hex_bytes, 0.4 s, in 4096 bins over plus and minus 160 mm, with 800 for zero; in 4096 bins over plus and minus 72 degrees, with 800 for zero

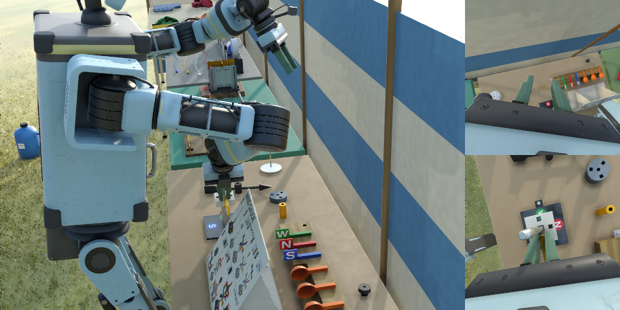R -84 809 1541, -4 93 36, 99 0 11, 11. L 131 471 1647, 47 87 -17, -32 -1 -95, 36. Base. Camera 1644, -3 41 91, 100 7 0

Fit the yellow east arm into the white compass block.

7FA8007FD800800800EFF8028027FB800800800AC3800800800
